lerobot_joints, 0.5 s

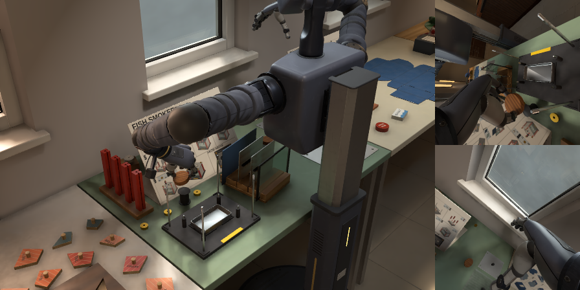R joints 115 56 -65 130 96 -101 67, 383 -181 465, 0 0 -100, 99 14 0, 96, tips 15 -26 114, 21 121 115, 4 121 116, -13 121 112, -29 118 92. L joints 52 118 -84 128 136 -62 -151, 222 366 174, 38 -25 -89, 62 79 4, 24, tips 14 -19 124, 16 -71 125, 6 -45 63, -10 -43 56, -22 -42 51. Torso joints 759. Base. Camera -812 1096 1062, 65 -55 -53, -65 -76 -1
{"right_j1.pos": 114.5, "right_j2.pos": 56.5, "right_j3.pos": -65.1, "right_j4.pos": 130.4, "right_j5.pos": 95.6, "right_j6.pos": -100.7, "right_j7.pos": 67.0, "right_grip.pos": 100, "right_thumb_x.pos": 15.0, "right_thumb_y.pos": -26.2, "right_thumb_z.pos": 114.4, "right_index_x.pos": 21.1, "right_index_y.pos": 120.8, "right_index_z.pos": 115.2, "right_middle_x.pos": 3.7, "right_middle_y.pos": 121.4, "right_middle_z.pos": 115.9, "right_ring_x.pos": -12.7, "right_ring_y.pos": 121.3, "right_ring_z.pos": 112.1, "right_little_x.pos": -28.8, "right_little_y.pos": 117.6, "right_little_z.pos": 91.8, "left_j1.pos": 51.9, "left_j2.pos": 118.0, "left_j3.pos": -83.6, "left_j4.pos": 128.3, "left_j5.pos": 135.8, "left_j6.pos": -62.4, "left_j7.pos": -151.5, "left_grip.pos": 25, "left_thumb_x.pos": 14.4, "left_thumb_y.pos": -19.3, "left_thumb_z.pos": 124.2, "left_index_x.pos": 15.5, "left_index_y.pos": -71.2, "left_index_z.pos": 124.8, "left_middle_x.pos": 6.3, "left_middle_y.pos": -44.5, "left_middle_z.pos": 63.1, "left_ring_x.pos": -9.8, "left_ring_y.pos": -43.1, "left_ring_z.pos": 56.2, "left_little_x.pos": -22.2, "left_little_y.pos": -41.9, "left_little_z.pos": 51.1, "t1.pos": 759.0, "forward.pos": 0.0, "left.pos": 0.0, "turn_left.pos": 0.0}

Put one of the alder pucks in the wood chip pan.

{"right_j1.pos": 114.5, "right_j2.pos": 56.5, "right_j3.pos": -65.1, "right_j4.pos": 130.4, "right_j5.pos": 95.6, "right_j6.pos": -100.7, "right_j7.pos": 67.0, "right_grip.pos": 100, "right_thumb_x.pos": 15.1, "right_thumb_y.pos": -27.4, "right_thumb_z.pos": 113.8, "right_index_x.pos": 21.1, "right_index_y.pos": 120.7, "right_index_z.pos": 115.3, "right_middle_x.pos": 3.8, "right_middle_y.pos": 122.1, "right_middle_z.pos": 115.6, "right_ring_x.pos": -12.6, "right_ring_y.pos": 122.0, "right_ring_z.pos": 112.6, "right_little_x.pos": -28.3, "right_little_y.pos": 117.2, "right_little_z.pos": 92.7, "left_j1.pos": 44.3, "left_j2.pos": 117.5, "left_j3.pos": -100.9, "left_j4.pos": 133.6, "left_j5.pos": 121.0, "left_j6.pos": -43.7, "left_j7.pos": -154.9, "left_grip.pos": 9, "left_thumb_x.pos": 15.2, "left_thumb_y.pos": -29.5, "left_thumb_z.pos": 122.3, "left_index_x.pos": 16.4, "left_index_y.pos": -62.8, "left_index_z.pos": 123.1, "left_middle_x.pos": 6.7, "left_middle_y.pos": -44.2, "left_middle_z.pos": 63.6, "left_ring_x.pos": -9.8, "left_ring_y.pos": -43.2, "left_ring_z.pos": 56.0, "left_little_x.pos": -21.9, "left_little_y.pos": -41.9, "left_little_z.pos": 51.1, "t1.pos": 759.0, "forward.pos": 0.0, "left.pos": 0.0, "turn_left.pos": 0.0}
